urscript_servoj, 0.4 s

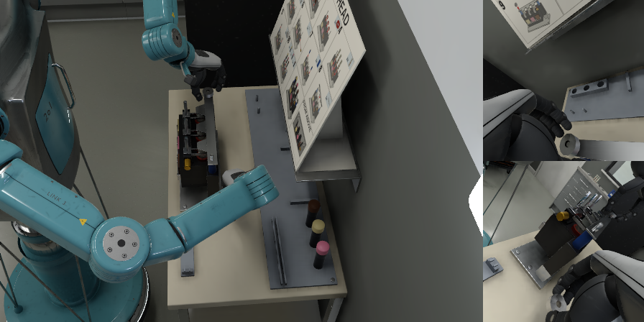R joints 69 34 -71 71 103 -72 -73, 512 -156 83, 0 0 -100, -17 99 -1, 19, tips 15 30 124, 24 64 125, 6 63 125. L joints 115 19 -119 114 69 -88 135, 470 122 182, 0 0 -100, -77 -63 0, 41, tips 15 -19 124, 24 -74 125, 6 -75 125. Torso joints 324. Base. Camera 447 -846 1075, 7 64 -77, 100 -9 2
servoj([1.2121, 0.5996, -1.2440, 1.2458, 1.7993, -1.2541, -1.2711]) # right
rq_move(205) # right
set_thumb([0.015, 0.030, 0.124]) # right
set_index([0.024, 0.064, 0.125]) # right
set_middle([0.006, 0.063, 0.125]) # right
servoj([2.0006, 0.3341, -2.0791, 1.9868, 1.2061, -1.5321, 2.3623]) # left
rq_move(147) # left
set_thumb([0.015, -0.019, 0.124]) # left
set_index([0.024, -0.074, 0.125]) # left
set_middle([0.006, -0.075, 0.125]) # left
set_torso([0.324])
set_base([0.000, 0.000, 0.0000])

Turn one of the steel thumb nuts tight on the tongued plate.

servoj([1.3224, 0.5593, -1.2238, 1.2617, 1.8820, -1.6034, -1.5459]) # right
rq_move(245) # right
set_thumb([0.017, 0.052, 0.116]) # right
set_index([0.022, 0.052, 0.121]) # right
set_middle([0.006, 0.053, 0.121]) # right
set_thumb([0.015, -0.018, 0.124]) # left
